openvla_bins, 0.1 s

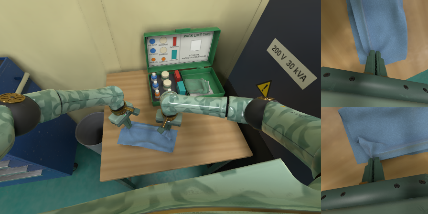R 37 102 721, 0 57 82, -98 -17 11, 2. L -156 91 721, 15 65 75, -54 69 -49, 2. Base. Head -11 56. Camera 688, 0 -56 -83

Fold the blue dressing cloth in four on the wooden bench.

128 129 129 128 128 128 10 128 128 129 128 128 128 10 128 128 128 128 128
